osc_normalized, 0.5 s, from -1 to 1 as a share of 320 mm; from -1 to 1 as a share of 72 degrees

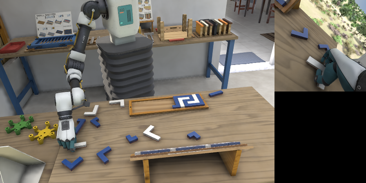R 485 -470 826, 0 0 -100, 97 -26 0, 16, tips 18 25 106, 17 69 108, 6 43 74, -10 40 66, -21 39 59. Base. Camera 1275 -446 1536, -80 31 -52, 41 91 -8

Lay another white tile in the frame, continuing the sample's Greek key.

[0.000, 0.000, 0.000, 0.000, 0.000, 0.000, 0.77, -0.003, 0.001, 0.001, 0.002, -0.022, 0.002, 0.000, 0.000, 0.000, 0.000, 0.000, 0.000, 0.000, 0.000, 0.000, 0.000, 0.000, 0.000]
